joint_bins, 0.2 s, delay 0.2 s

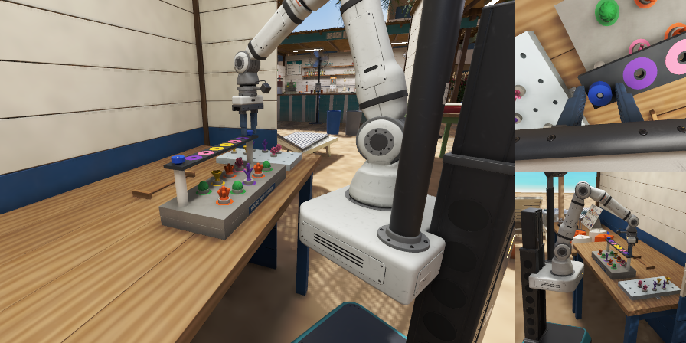R joints -15 12 113 0 55 3, 491 114 169, 0 0 -100, -21 98 0, 38. Torso joints 419. Base. Camera -263 633 314, 77 -56 -31, -59 -80 -2

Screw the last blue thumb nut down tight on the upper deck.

128 129 127 129 129 36 89 128 128 128 128
